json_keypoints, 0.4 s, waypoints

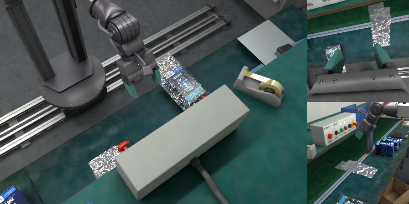R 758 21 1151, 54 0 -84, 0 -100 0, 75. Camera 1120 -256 1909, -35 31 -88, 59 81 4
{"arm": {"points": [693.6, 21.1, 1252.2, 757.9, 68.5, 1150.9, 757.8, -26.4, 1150.8]}}

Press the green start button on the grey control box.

{"arm": {"points": [693.0, 22.1, 1252.9, 757.3, 78.7, 1151.4, 757.1, -35.2, 1151.6]}}
